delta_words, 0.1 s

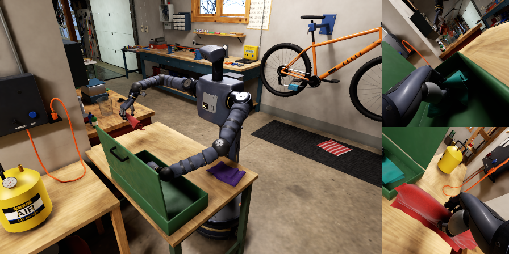R -449 678 1452, -1 100 -1, -67 -2 -74, 29, tips 16 25 124, 21 70 125, 4 69 125, -13 67 122, -27 66 109. L -260 867 1077, -35 85 39, 58 52 -63, 0, tips 17 -43 123, 21 -57 126, 4 -54 125, -13 -49 121, -28 -50 110. Base. Camera 926, -1 46 89, 100 2 0

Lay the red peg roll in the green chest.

R right 0 close 15t500518495i500488497m500496499r500498500l500500500 L right 4 down 9 near 4 tipaway 1 tipleft 1t502478490i500517493m501509496r500500500l500500500 B500500500
